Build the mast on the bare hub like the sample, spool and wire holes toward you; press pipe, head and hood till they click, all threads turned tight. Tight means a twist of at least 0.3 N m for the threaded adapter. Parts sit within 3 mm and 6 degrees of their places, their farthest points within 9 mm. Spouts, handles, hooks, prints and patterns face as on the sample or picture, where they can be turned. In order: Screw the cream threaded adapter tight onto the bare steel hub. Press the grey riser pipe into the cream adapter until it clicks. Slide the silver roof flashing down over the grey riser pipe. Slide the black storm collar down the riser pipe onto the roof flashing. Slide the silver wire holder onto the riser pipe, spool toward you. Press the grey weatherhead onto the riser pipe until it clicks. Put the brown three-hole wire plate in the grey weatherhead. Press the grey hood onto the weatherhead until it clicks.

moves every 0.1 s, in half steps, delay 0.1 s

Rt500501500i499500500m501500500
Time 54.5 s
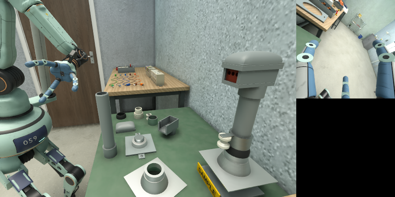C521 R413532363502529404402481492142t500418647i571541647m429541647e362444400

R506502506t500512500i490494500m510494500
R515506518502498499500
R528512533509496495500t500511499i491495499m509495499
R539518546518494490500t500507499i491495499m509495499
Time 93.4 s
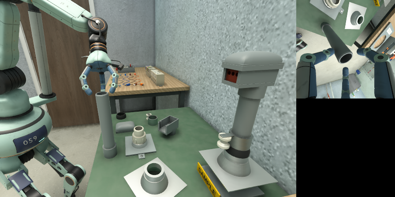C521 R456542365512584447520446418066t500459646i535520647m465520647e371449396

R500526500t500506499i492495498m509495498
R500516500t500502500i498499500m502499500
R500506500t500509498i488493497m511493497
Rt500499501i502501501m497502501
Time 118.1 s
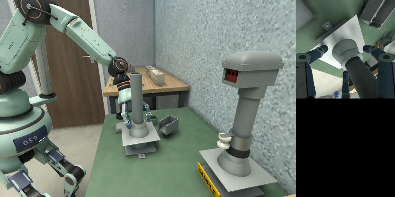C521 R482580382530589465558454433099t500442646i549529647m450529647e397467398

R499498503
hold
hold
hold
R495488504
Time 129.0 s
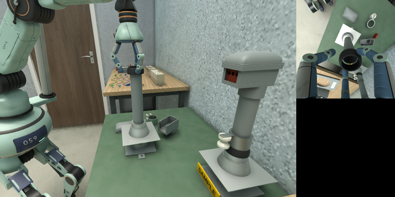C521 R482522377500600500598500519063t500463646i535519647m464519647e396466390

R500510500m537495487
R500510500i464495487
R500510500i463495487
R500510500m538494486
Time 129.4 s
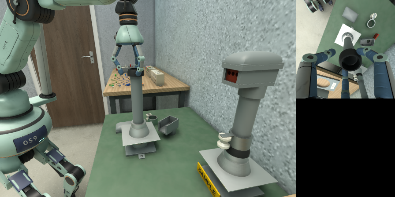C521 R482524377500600500598500519063t500463646i535519647m465519647e395466390

Ri462495487
Ri462494486m539494485
R500502500
Ri461494486
Rm540494485
R500500500501498502500i460494485
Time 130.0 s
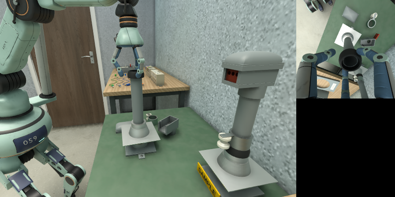C521 R482525377500600500598500519063t500463646i535519647m465519647e395466390

R500506500500498500500m541494484
R500518500501500496500
R498530501502500487500i459494484
R497538499504500475500m542494483
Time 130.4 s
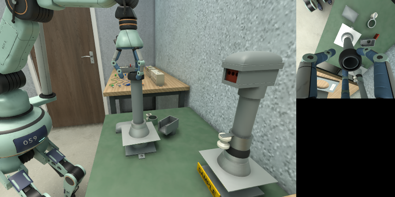C521 R482529377505600501598495519062t500463646i535519647m465519647e393464390

R496540499508500468500
R494540500509500465500i458493484
R494542500507500464500i458493483m543494483
R496542501507500464500
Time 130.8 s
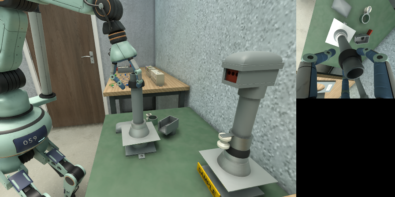C521 R482536377526596505595473518063t500463646i535519647m465519647e383456390

R496548501508500466500
R496560501506498468500i458494483
R497574499503500478500
R497584499501500491500
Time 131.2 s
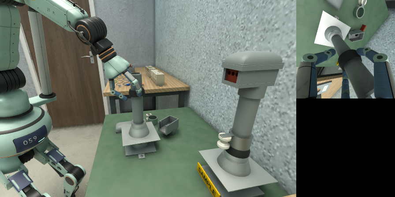C521 R482546377549587509585450517063t500463646i535520646m465520647e375452389

R498588501i457493483m543493482
R498590501i457493483
R498582501
R498570501
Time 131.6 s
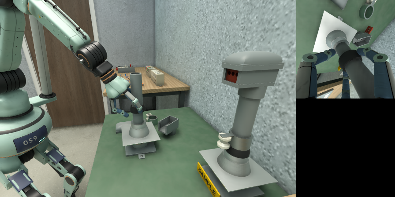C521 R482564377551586509584449516063t500463646i535520646m465522647e382456387

R498554501
R501538502m543491482
R501526502
R501520502m542490482
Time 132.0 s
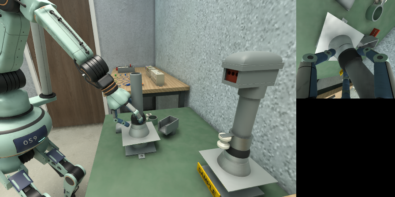C521 R482575377550586509584449516064t500463646i535520647m465522647e388461386

R500516500
hold
hold
Rm542489483
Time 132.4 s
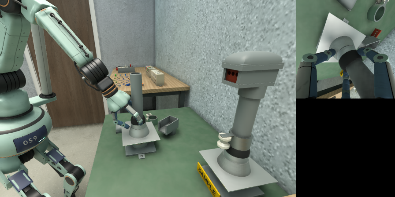C521 R482576377551586509584449516064t500463646i535521646m465522647e388461385

hold
R500500500500500500500
Rm541489483
hold
Rm541489483
R500500500i457491482
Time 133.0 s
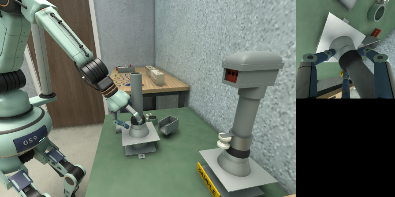C521 R482576377550586509584449516064t500463646i535521647m465521647e388461386

Rm541488483
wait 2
Rt500491500i464495486m535492487
R500504500t500481500i472501491m526498492
R501506502i475502492m524499493
Ri477502494m521500494
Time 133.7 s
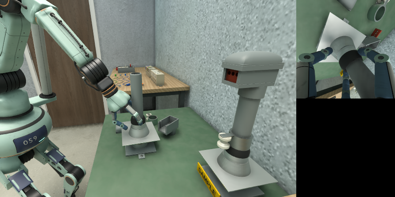C521 R481576377550586509584449516076t500447647i536524646m465523646e388461385

Ri479502495m519500495
Ri481502496m517500496
Ri484503496m515500496
Ri486503497m513501497
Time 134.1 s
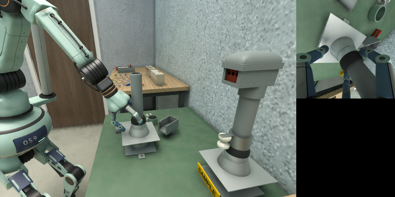C521 R481577377551586509584449516080t500444646i535526646m464525646e388461385

Ri488504498m510501498
Ri490505498m508502499
R503500501i494502499m506502500
Ri497502500m504503500
Ri499502500m502503500
Ri501502501m500504501
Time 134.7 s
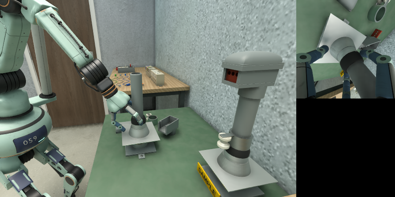C521 R481577377551586509584449516082t500444646i535529646m463526646e389461386

Ri504502501m498504501
Ri506501501m496504501
Ri509499500m492500500
Ri509498500m491498500
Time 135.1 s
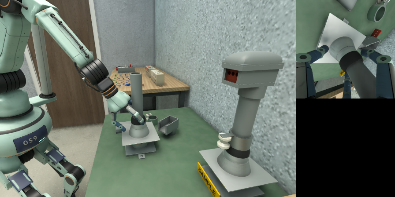C521 R482577377551586509584449516088t500444646i540531647m460531647e389461386

Ri507498500m492498500
Ri505499500
hold
hold
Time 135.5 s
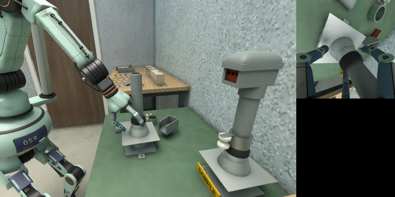C521 R482577377551586509584449516096t500444646i548528647m452528647e389461386

R497500499
R497498499
hold
R498498501
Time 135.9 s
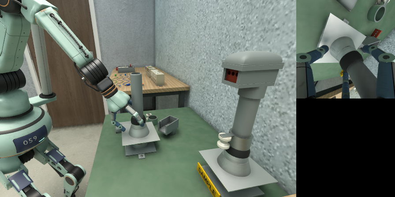C521 R481576377551586509584448516097t500444646i549528647m451528647e388461385

hold
R497500499
R497500499
R497500499
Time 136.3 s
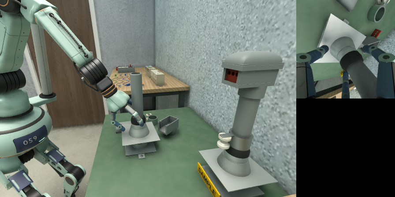C521 R481576377551586509584449516097t500444646i549528647m451528647e388461385

hold
hold
R498498501
R494488500
R484474497t500507500i495497500m505497500
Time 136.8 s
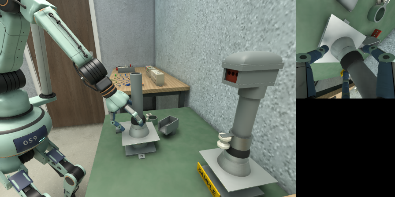C521 R480576377551586509584449516097t500444646i549528647m451528647e388461386

R467452496t500512500i490494500m510494500
R454436503503502501500i490494500
R444442529506506504500t500504500i494496500
R443462557509508508500t500516497i479488495m521488495
